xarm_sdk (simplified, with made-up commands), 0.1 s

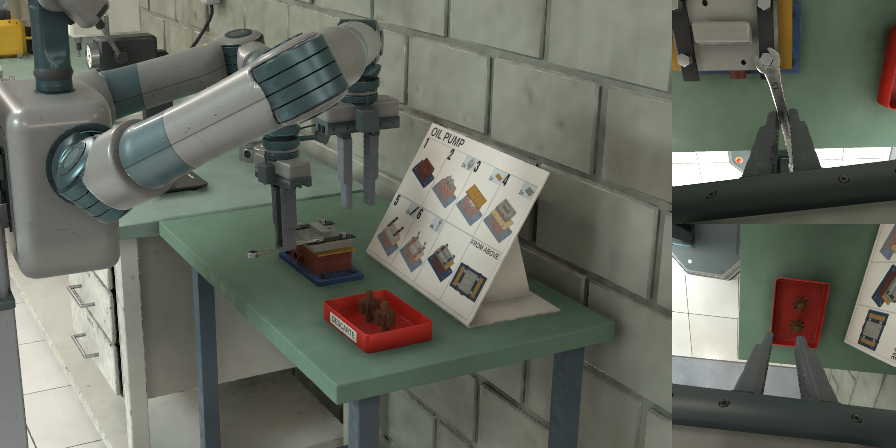R 481 -304 243, 0 0 -100, 100 0 0, 30. L 450 -52 92, 2 -3 -100, 17 -99 3, 15. Camera -248 -1834 756, 39 87 -31, 91 -41 0
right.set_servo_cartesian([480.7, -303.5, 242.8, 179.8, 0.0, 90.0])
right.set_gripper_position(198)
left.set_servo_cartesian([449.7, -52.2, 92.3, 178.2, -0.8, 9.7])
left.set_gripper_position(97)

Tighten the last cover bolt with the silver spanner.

right.set_servo_cartesian([480.6, -302.3, 243.3, 179.8, 0.1, 90.0])
left.set_servo_cartesian([445.7, -28.2, 91.8, 180.1, -0.6, -3.3])
left.set_gripper_position(1)
